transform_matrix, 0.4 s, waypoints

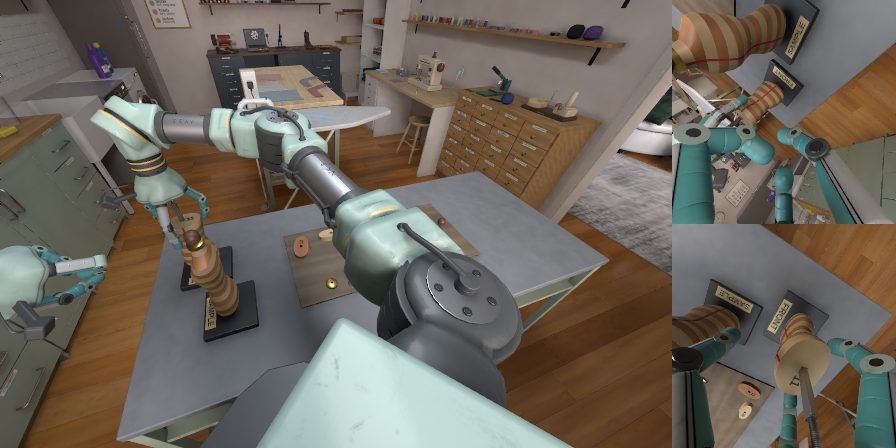R 610 -252 197, -3 3 -100, 75 -65 -4, 101, tips 0 -61 147, 43 39 146, -44 36 147. L 562 -74 243, 24 -59 -77, -29 71 -64, 9, tips 0 0 147, 17 -9 108, -16 -10 108. Base. Head -59 42. Camera 71 -73 601, 38 -63 -67, -85 -52 0
right matrix: 0.655 0.755 -0.028 0.610 0.755 -0.655 0.031 -0.252 0.005 -0.041 -0.999 0.197; gripper: 0.101; thumb: 0.000 -0.061 0.147; index: 0.043 0.039 0.146; middle: -0.044 0.036 0.147
left matrix: -0.927 -0.288 0.239 0.562 -0.374 0.712 -0.594 -0.074 0.001 -0.640 -0.768 0.243; gripper: 0.009; thumb: 0.000 0.000 0.147; index: 0.017 -0.009 0.108; middle: -0.016 -0.010 0.108
base: 0.000 0.000 0.000
head: -1.026 0.735

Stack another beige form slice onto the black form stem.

right matrix: 0.653 0.757 -0.027 0.610 0.758 -0.652 0.031 -0.251 0.006 -0.041 -0.999 0.198; gripper: 0.100; thumb: 0.000 -0.062 0.147; index: 0.047 0.032 0.147; middle: -0.047 0.031 0.147
left matrix: -0.927 -0.289 0.238 0.562 -0.374 0.711 -0.596 -0.074 0.003 -0.641 -0.767 0.243; gripper: 0.010; index: 0.017 -0.010 0.108; middle: -0.016 -0.009 0.108
